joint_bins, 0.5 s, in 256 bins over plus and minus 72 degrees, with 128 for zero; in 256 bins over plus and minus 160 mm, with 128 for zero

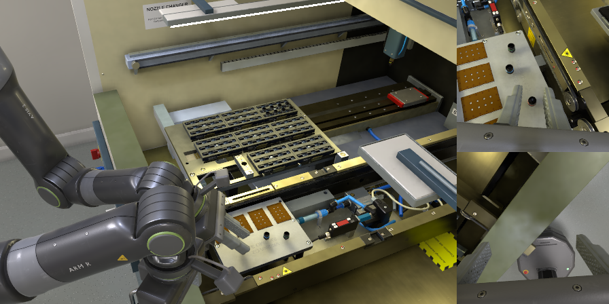R joints 59 -21 56 -6 -112 28, 596 66 1034, 0 0 -100, 0 -100 0, 110. L joints 19 4 99 -14 -76 -157, 625 278 966, 66 25 -71, 35 -94 0, 27. Torso joints 822. Camera 780 -203 1618, -28 71 -64, 93 38 1

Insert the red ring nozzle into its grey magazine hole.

128 128 128 128 128 128 255 126 127 124 127 133 129 62 128
